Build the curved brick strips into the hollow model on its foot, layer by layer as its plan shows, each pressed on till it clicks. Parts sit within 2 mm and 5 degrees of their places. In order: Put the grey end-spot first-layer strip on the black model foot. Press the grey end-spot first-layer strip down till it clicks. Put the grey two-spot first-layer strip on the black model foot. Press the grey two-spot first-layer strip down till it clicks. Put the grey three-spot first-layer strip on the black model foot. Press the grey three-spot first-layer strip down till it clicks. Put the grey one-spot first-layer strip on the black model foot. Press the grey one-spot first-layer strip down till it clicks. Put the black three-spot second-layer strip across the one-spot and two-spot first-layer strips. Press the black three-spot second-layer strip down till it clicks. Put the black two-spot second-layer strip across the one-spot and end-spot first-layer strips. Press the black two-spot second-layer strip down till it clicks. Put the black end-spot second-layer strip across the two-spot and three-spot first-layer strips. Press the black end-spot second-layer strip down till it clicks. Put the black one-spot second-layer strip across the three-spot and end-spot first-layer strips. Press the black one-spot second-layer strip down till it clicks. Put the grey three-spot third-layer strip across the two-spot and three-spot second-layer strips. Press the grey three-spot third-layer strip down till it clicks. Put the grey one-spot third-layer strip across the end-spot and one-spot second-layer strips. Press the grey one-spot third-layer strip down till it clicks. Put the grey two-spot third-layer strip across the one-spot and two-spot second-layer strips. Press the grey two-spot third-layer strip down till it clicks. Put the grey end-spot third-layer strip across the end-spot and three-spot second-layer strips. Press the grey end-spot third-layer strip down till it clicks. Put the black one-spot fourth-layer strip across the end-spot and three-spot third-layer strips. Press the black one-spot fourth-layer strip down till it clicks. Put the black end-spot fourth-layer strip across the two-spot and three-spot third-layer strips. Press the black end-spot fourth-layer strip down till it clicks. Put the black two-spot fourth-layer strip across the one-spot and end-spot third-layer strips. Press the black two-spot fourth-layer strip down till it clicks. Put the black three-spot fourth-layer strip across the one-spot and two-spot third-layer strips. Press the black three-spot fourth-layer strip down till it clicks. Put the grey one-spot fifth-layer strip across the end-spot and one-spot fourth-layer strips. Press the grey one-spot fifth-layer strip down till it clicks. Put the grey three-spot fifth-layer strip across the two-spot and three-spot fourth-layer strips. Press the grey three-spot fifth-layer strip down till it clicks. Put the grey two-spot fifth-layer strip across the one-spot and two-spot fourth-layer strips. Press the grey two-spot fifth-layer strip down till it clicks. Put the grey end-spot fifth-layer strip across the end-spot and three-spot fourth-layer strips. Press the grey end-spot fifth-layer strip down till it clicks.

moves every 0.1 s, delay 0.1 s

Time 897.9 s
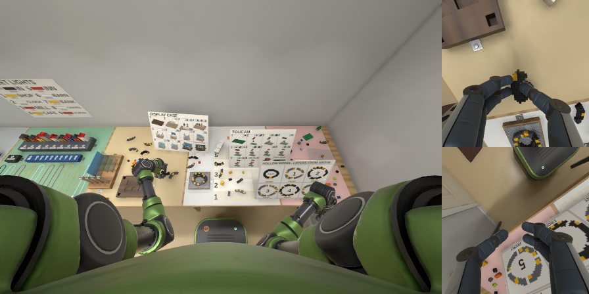C559 R622719279500600500416500554023t500479646i512519647m488519647e541656235 L404733338499600498541502591010t500515645i512487646m488488647e439657250 E500559

L558500492501549499500
L558500492500548499500
L559500492500548499500
L559500492499548499500
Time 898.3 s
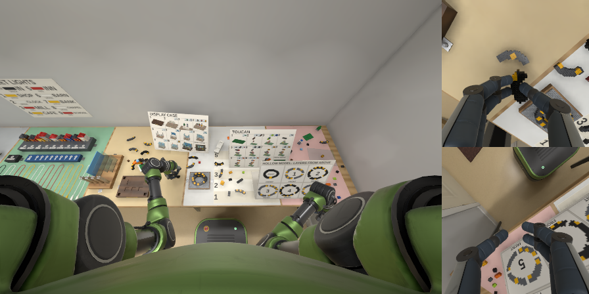C559 R622719279500600500416500554023t500479646i512519647m488519647e541656235 L423733335498600500582502557010t500515645i512487646m488488647e441657247 E500559

L557501492499547499500
L551503493499543499500t500496499m500506497
L543506493500537499500
L531510495500529499500
